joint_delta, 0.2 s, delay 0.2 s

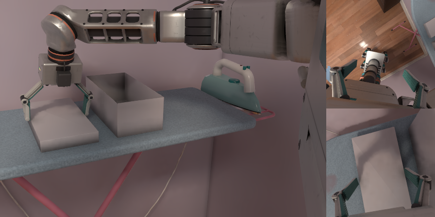R joints 79 49 -81 64 -136 92 -146, 702 -529 909, 22 -14 -96, -70 -71 -6, 144. L joints 132 4 -84 90 -89 119 -129, 340 -48 1271, 0 0 -100, 0 -100 0, 144. Torso joints 310. Camera 174 248 1281, 26 -90 -35, -96 -29 4

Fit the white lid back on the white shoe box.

R498476480472485506497500
